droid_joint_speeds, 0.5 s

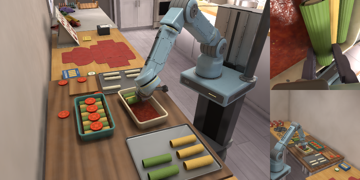R joints -5 49 7 91 -54 79 21, 567 4 40, -28 -46 -84, -15 -84 51, 28. Torso joints 555. Camera 1093 632 616, -51 -67 -54, -79 61 0

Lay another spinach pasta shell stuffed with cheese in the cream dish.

[0.00, 0.04, -0.01, 0.01, 0.00, -0.06, 0.05, 0.55, 0.000]
